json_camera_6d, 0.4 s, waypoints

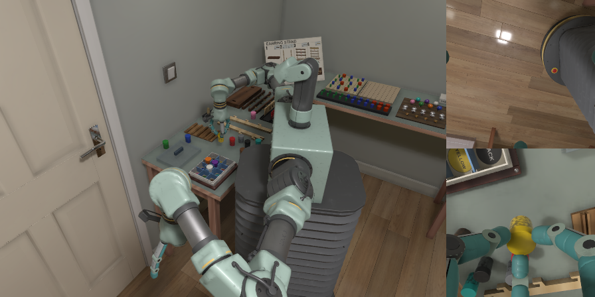R -11 -75 1544, 2 80 60, -18 -59 79, 25, tips 0 -20 146, 18 11 146, -17 10 145. L -106 272 810, 2 80 60, -18 -59 79, 142, tips 0 82 147, 71 -41 147, -71 -41 147. Base. Camera 966, -2 -80 -60
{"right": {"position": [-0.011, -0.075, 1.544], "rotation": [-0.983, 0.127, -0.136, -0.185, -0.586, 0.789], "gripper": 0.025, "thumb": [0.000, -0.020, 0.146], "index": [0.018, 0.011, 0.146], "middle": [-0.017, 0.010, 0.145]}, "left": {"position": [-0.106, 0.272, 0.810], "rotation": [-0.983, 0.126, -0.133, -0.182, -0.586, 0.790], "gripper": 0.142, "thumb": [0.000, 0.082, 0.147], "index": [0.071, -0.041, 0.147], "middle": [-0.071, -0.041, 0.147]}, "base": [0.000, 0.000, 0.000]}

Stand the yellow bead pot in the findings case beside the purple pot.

{"right": {"position": [-0.014, -0.010, 1.462], "rotation": [-0.912, 0.262, -0.317, -0.410, -0.542, 0.734], "gripper": 0.010, "thumb": [0.000, -0.014, 0.143], "index": [0.009, 0.005, 0.142], "middle": [-0.009, 0.005, 0.142]}, "left": {"position": [-0.106, 0.273, 0.810], "rotation": [-0.983, 0.127, -0.133, -0.182, -0.586, 0.790], "gripper": 0.142, "thumb": [0.000, 0.082, 0.147], "index": [0.071, -0.041, 0.147], "middle": [-0.071, -0.041, 0.147]}, "base": [0.000, 0.000, 0.000]}
